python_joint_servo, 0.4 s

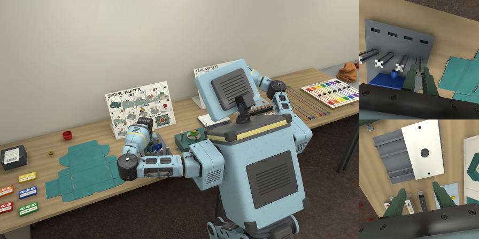R joints 135 31 -89 72 -82 101 -48, 615 -224 980, -1 0 -100, 100 -2 -1, 60. L joints 124 75 -88 114 92 -94 39, 447 398 876, -1 1 -100, 1 100 1, 15. Torso joints 330. Base. Camera -766 738 2002, 74 -33 -58, -42 -91 -1
right.servo_j([2.358, 0.548, -1.561, 1.251, -1.424, 1.756, -0.834])
right.gripper.move(0.060)
left.servo_j([2.158, 1.313, -1.530, 1.993, 1.602, -1.636, 0.676])
left.gripper.move(0.015)
torso.move(0.330)
base.move(0.000, 0.000, 0.000)

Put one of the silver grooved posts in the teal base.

right.servo_j([2.359, 0.549, -1.561, 1.251, -1.423, 1.757, -0.834])
left.servo_j([2.343, 1.246, -1.499, 1.947, 1.733, -1.806, 0.716])
left.gripper.move(0.006)
